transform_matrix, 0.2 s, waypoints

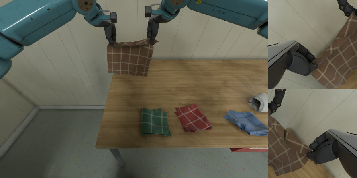R 692 -83 1069, 19 4 -98, 97 18 19, 0, tips 16 45 122, 22 56 125, 4 57 125. L 692 103 1055, 18 -4 -98, -97 17 -18, 0, tips 16 -45 122, 21 -57 126, 4 -55 124. Base. Head 0 45. Camera 210 0 1227, 71 0 -71, 0 -100 0
right matrix: -0.180 0.966 0.188 0.692 0.984 0.176 0.036 -0.083 0.002 0.192 -0.981 1.069; gripper: 0.000; thumb: 0.016 0.045 0.122; index: 0.022 0.056 0.125; middle: 0.004 0.057 0.125
left matrix: -0.170 -0.969 0.181 0.692 -0.985 0.167 -0.037 0.103 0.005 -0.185 -0.983 1.055; gripper: 0.000; thumb: 0.016 -0.045 0.122; index: 0.021 -0.057 0.126; middle: 0.004 -0.055 0.124
base: 0.000 0.000 0.000
head: 0.000 0.784

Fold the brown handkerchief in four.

right matrix: -0.171 0.964 0.206 0.725 0.985 0.167 0.034 -0.092 -0.001 0.209 -0.978 1.064; thumb: 0.020 0.075 0.105; index: 0.020 0.033 0.113; middle: 0.005 0.045 0.119
left matrix: -0.171 -0.965 0.198 0.723 -0.985 0.167 -0.037 0.095 0.002 -0.202 -0.979 1.040; thumb: 0.020 -0.073 0.106; index: 0.020 -0.031 0.113; middle: 0.005 -0.044 0.119
